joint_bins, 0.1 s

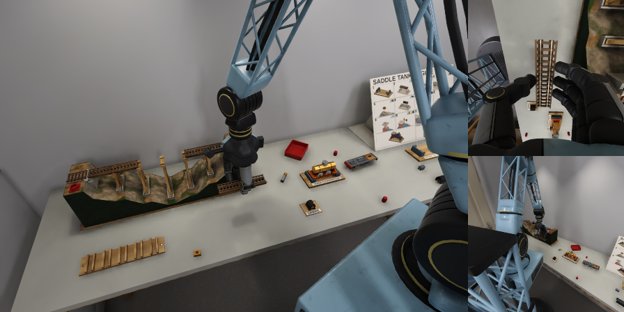R joints -11 24 -2 130 3 26 26, 541 78 154, 1 1 -100, 94 -34 0, 32, tips 0 -31 176, 30 24 178, 0 24 178, -30 24 178. Torso joints 608. Camera 81 401 731, 64 -42 -65, -57 -82 -4

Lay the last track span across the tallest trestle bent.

126 123 128 122 127 140 131 29 128 128 128 128 128 128 128 128 128 128 128 128 128
